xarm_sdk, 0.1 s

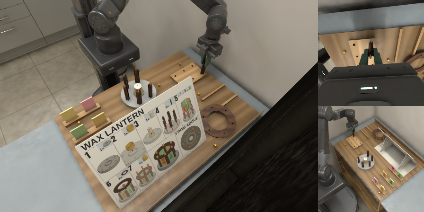R 532 269 108, 0 0 -100, 100 0 0, 15. Base. Camera 944 -339 760, -44 35 -83, 61 79 1
arm.set_servo_cartesian([531.9, 269.4, 108.3, -179.9, 0.1, 90.2])
arm.set_gripper_position(117)
base.move(0.0, 0.0, 0.0)

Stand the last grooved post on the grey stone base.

arm.set_servo_cartesian([531.8, 269.2, 114.8, -179.9, 0.1, 90.2])
arm.set_gripper_position(62)
